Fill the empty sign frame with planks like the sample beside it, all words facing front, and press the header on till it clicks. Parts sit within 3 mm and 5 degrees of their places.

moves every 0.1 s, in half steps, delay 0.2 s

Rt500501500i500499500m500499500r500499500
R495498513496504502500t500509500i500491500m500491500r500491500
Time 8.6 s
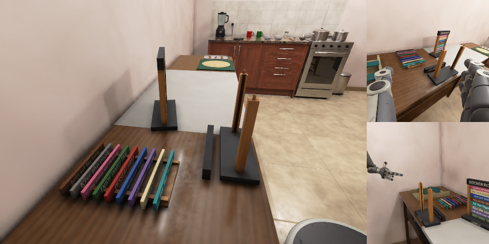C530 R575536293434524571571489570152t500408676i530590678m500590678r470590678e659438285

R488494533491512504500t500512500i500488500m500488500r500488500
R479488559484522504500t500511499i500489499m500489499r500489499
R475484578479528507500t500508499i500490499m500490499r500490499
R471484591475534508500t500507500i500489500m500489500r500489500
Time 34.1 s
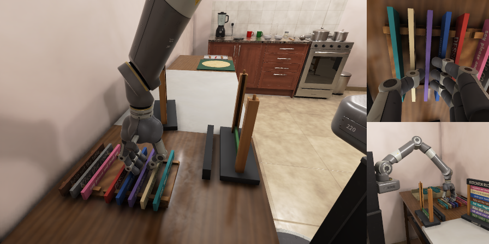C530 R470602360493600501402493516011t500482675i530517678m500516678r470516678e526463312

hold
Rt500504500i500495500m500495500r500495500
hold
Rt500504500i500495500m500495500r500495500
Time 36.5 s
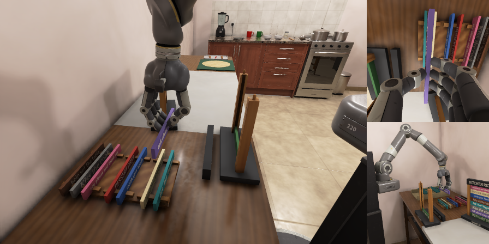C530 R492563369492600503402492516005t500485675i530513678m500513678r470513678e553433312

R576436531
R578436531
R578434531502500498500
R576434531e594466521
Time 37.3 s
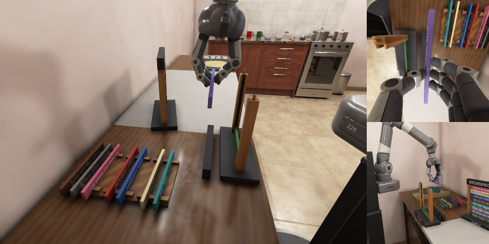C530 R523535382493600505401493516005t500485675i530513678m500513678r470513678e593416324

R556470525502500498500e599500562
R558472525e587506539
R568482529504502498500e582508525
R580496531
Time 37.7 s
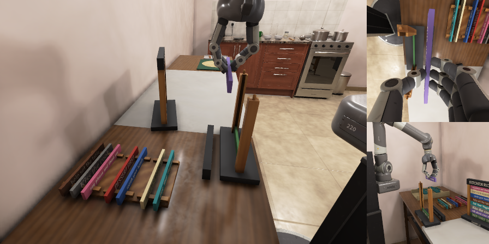C530 R536528387494600506401493515005t500485675i530513678m500513678r470513678e615416337

R566512527502500498500e544506503
R542524519e504500486
R516518506e490496486
hold
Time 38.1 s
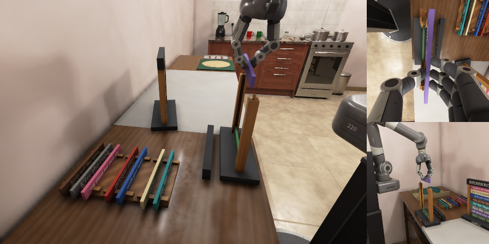C530 R550530393494600507401493516005t500485675i530513678m500513678r470513678e626417338

R502500502
hold
hold
R500510498e486496492
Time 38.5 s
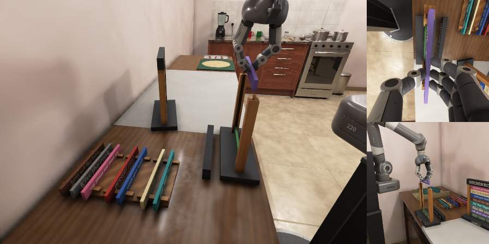C530 R550531393495600508401494516005t500485675i530513678m500513678r470513678e625417337

R502522500e470494484
R500524500
R498518500
R500512498
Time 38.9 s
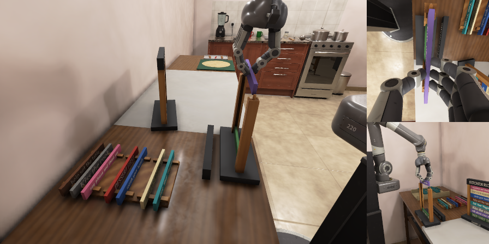C530 R550535393495600508401494516005t500485675i530513678m500513678r470513678e620416335

R500508494
R500504494
R500502496
R500506500496500500500
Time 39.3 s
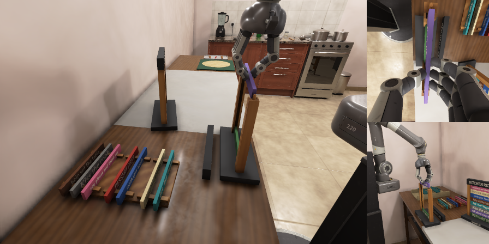C530 R550537392495600508401494516005t500485675i530513678m500513678r470513678e619416335

R500510502494500500500
R500512502492500500500
R500514502492500502500
R500522502
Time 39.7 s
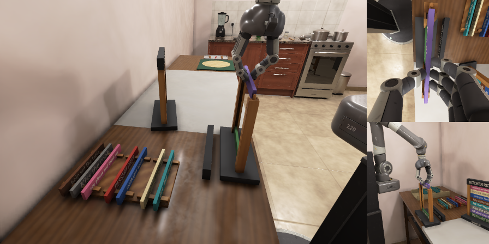C530 R550539393495600503401494516005t500485675i530513678m500513678r470513678e614415334

R500532502498500500500
R500550502
R500568502e388512478
R500580502e392520496
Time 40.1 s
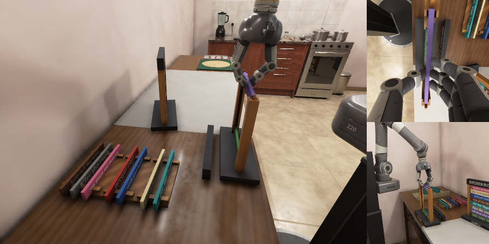C530 R550547393494600501401494516005t500485675i530513678m500513678r470513678e598415330

R502584502500500502500e400526512
R502586500e412530525
R502586500e423534535
R502584500
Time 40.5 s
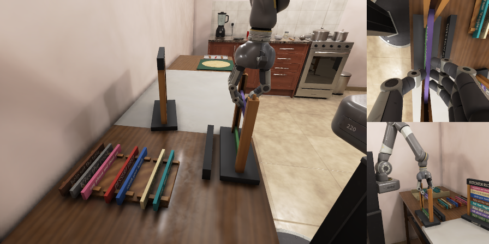C530 R550565393495600501401494516005t500485675i530513678m500513678r470513678e575421331

R500584498
R500578498
R500568498
R500550498
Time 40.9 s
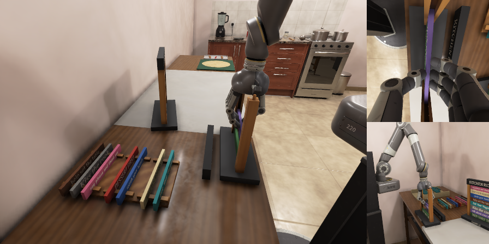C530 R550584393495600501401495516005t500485675i530513678m500513678r470513678e561430342

R500532500t500511495i500495498m500494498r500494498
R500516500t500504498i500498499m500498499r500498499
Rt500499500i500501500m500501500r500501500
Rt500498500i500502500m500502500r500502500
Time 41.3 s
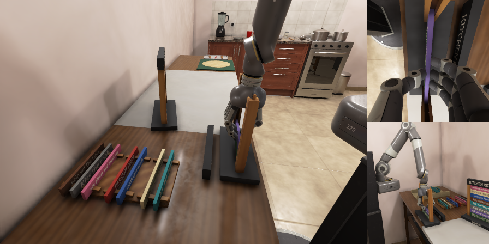C530 R550592393494600501401494516005t500485675i530514678m500513678r470513678e557434350

Rt500497500i500503500m500503500r500503500
Rt500497500
hold
Ri500501500m500501500r500502500
Rt500499500i500501500m500501500
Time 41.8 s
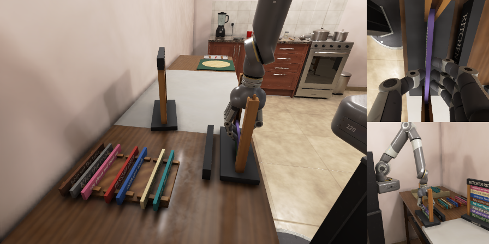C530 R550592393494600501401494516013t500481675i530517678m500517678r470517678e558434350

Rm500501500
Rt500499500m500501500
Ri500501500
hold
R500498500
R500480498
R494458500t500501500i500498500m500498500r500498500
R468452506t500502500i500499500m500499500
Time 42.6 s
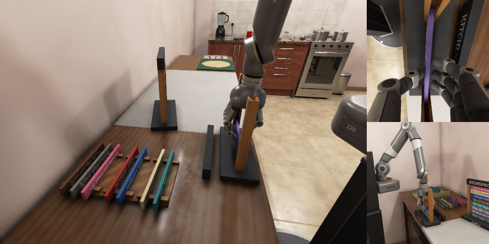C530 R550590393494600501401494516015t500480675i530518678m500518678r470518678e559433348

R434456511t500501500i500498500m500499500
R410468511t500503499m500498499r500498499e467510453
R400478504t500500501m500499500r500500501
R398486490t500503499i500499499m500498499r500498499
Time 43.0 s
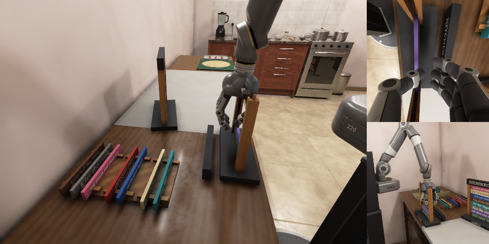C530 R538581395494600501402494516012t500481675i530517678m500517678r470516678e557432338

R400492476t500508497i500496499m500496499r500496499
R403498462t500499501i500500501m500501501r500501500
R405500455i500501501r500502501e467524455
R403500456t500496502m500502501
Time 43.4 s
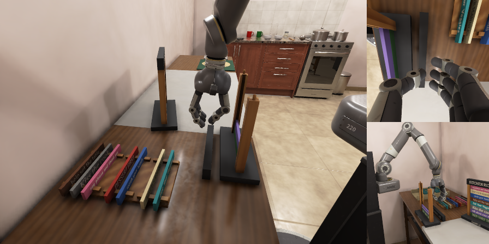C530 R515579390494600501401494516006t500486674i530515677m500514677r470514677e548437330

R401502460
R401504466
R400506472
R398506476e460544477
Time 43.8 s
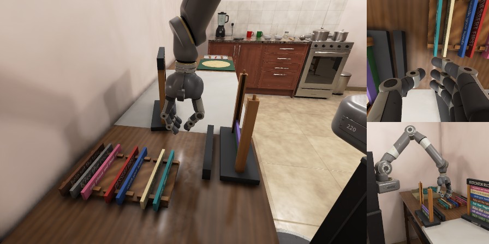C530 R493579381495600501401494516011t500482676i530516678m500516678r470516678e540444322

R398504478e460548479
R398504478
R398506478
R396506478
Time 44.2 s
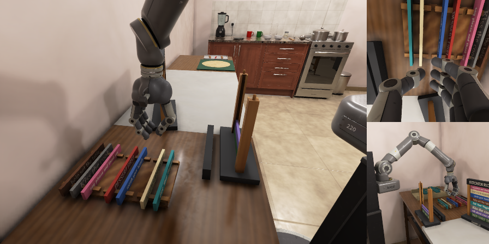C530 R470580376495600501401495516011t500482676i530516678m500516678r470516678e531455318

R396506478500500504500
R398506478
R400506478e464572505
R402512480e466580511
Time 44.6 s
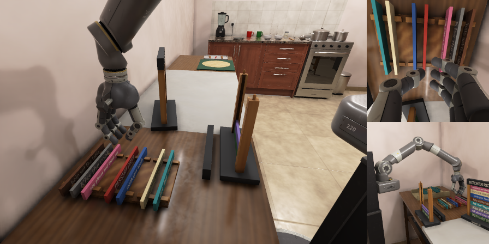C530 R447582371494600501401494516011t500482676i530516678m500516678r470516678e523468319

R408522481
R438534489
R472542498
R492528500
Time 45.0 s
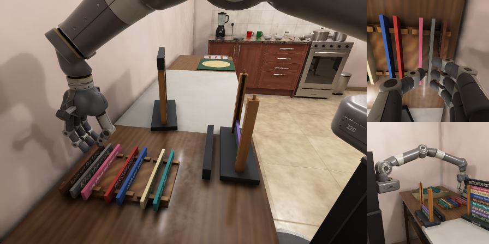C530 R428587367494600501401494516011t500482676i530516678m500516678r470516678e516486323

hold
hold
hold
hold
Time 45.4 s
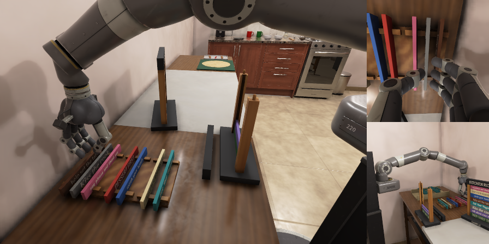C530 R427590367493600501402493516011t500482676i530516678m500516678r470516678e515489324

R500518502
R500538502502500500500
R500548502
R500544500
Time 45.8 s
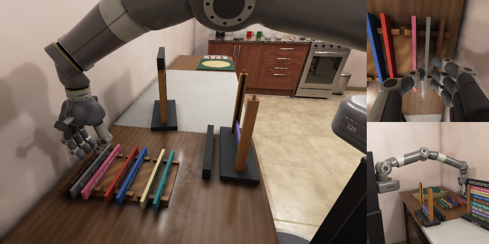C530 R427594367493600501402493516011t500482676i530516678m500516678r470516678e515491324

R502534502
R502526500
R500514500
Rt500499500
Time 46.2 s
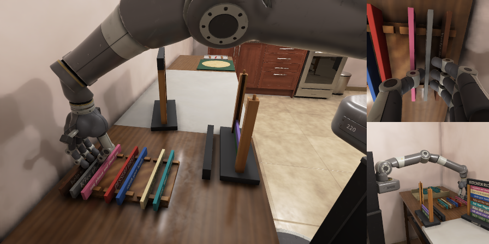C530 R428602367493600502402493516011t500482676i530516678m500516678r470516678e514496325

Ri500501500
Rt500504500i500496500m500496500r500496500
Rt500505500m500495500r500495500
Ri500495500m500495500r500495500
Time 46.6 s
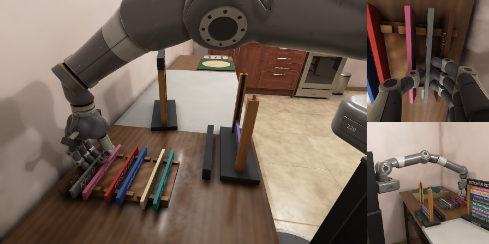C530 R428603367493600502402493516010t500482676i530515678m500515678r470515678e514496325

Rt500502499i500499499m500499499r500499499
Rt500508496i500497498m500497498r500496498
Rt500513494i500494497m500494497r500494497
Rt500514493i500493497m500493497r500493497
